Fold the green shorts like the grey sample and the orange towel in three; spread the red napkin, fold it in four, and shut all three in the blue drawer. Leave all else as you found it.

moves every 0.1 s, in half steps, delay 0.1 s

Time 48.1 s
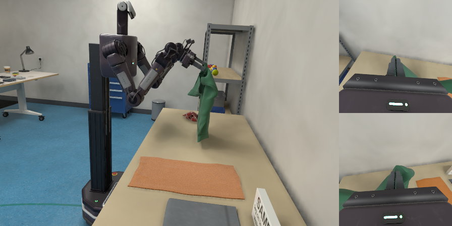C517 R552536576588545487483505402003e453585592 L566536674588546488491492401003e476580718

hold
hold
hold
hold
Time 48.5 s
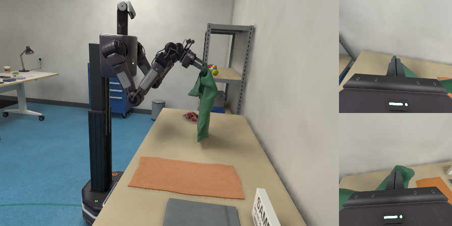C517 R552536576588545487483505402003e453585592 L566536674588546488491492401003e476580718

hold
hold
hold
hold
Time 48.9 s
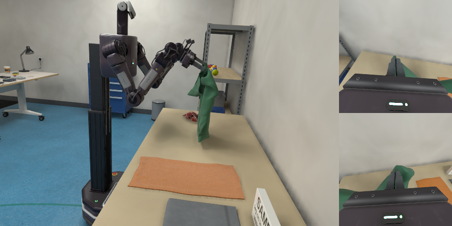C517 R552536576588545487483505402003e453585592 L566536674588546488491492401003e476580718

hold
hold
hold
hold
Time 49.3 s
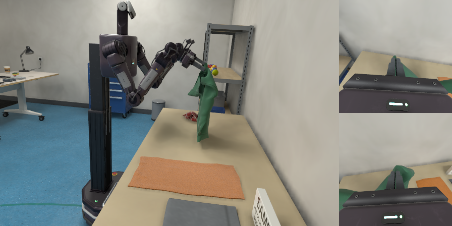C517 R552536576588545487483505402003e453585592 L566536674588546488491492401003e476580718

hold
hold
hold
hold
